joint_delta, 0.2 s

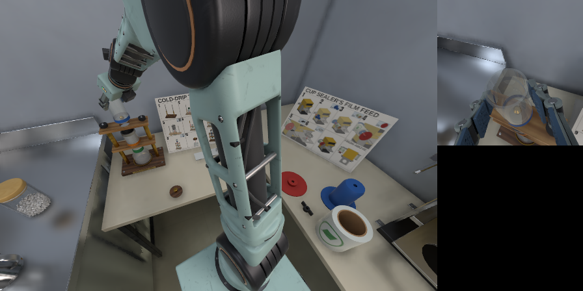R joints -12 11 0 103 33 21 138, 646 184 362, 68 34 -65, 45 -89 0, 57. Torso joints 280. Base. Camera -9 96 669, 61 -34 -71, -48 -88 0

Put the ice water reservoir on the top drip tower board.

R500500501503503497497489 B500500500
